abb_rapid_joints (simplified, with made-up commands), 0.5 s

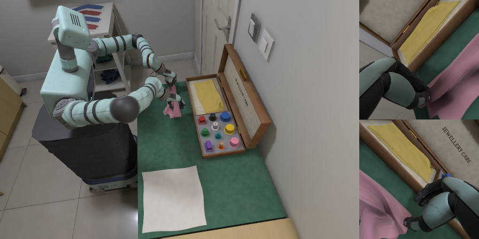R joints 125 55 -111 117 -139 71 -97, 554 -99 61, 0 0 -100, 100 -3 0, 33, tips 13 17 105, 18 62 106, 3 62 105. L joints 78 50 -57 117 78 -110 112, 550 95 42, 0 0 -100, -100 1 0, 0, tips 12 -27 104, 17 -37 104, 4 -39 105. Torso joints 127. Base. Camera 536 -803 883, 2 60 -80, 99 -13 -7
T_ROB_R: MoveAbsJ [125.3,55.3,-111.0,116.9,-139.5,70.6,-96.9], v10, fine, tool0;
T_ROB_R: g_MoveTo 32.6;
T_ROB_R: Set_thumb [12.6,16.9,104.7];
T_ROB_R: Set_index [17.9,62.1,105.6];
T_ROB_R: Set_middle [3.4,62.1,105.3];
T_ROB_L: MoveAbsJ [78.3,50.0,-56.8,117.0,78.2,-110.3,112.4], v10, fine, tool0;
T_ROB_L: g_MoveTo 0.0;
T_ROB_L: Set_thumb [11.9,-26.7,104.1];
T_ROB_L: Set_index [17.1,-37.3,103.8];
T_ROB_L: Set_middle [4.2,-39.1,105.3];
Set_torso [126.7];
Set_base [0.0,0.0,0.0];

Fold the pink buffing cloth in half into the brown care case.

T_ROB_R: MoveAbsJ [123.7,53.1,-112.0,117.0,-143.0,74.9,-90.4], v40, fine, tool0;
T_ROB_R: g_MoveTo 18.9;
T_ROB_R: Set_thumb [12.7,26.6,102.6];
T_ROB_R: Set_index [17.8,53.1,104.4];
T_ROB_R: Set_middle [3.4,57.4,104.3];
T_ROB_L: Set_thumb [14.2,-40.8,100.0];
T_ROB_L: Set_index [16.5,-30.3,100.2];
T_ROB_L: Set_middle [4.2,-35.1,103.3];
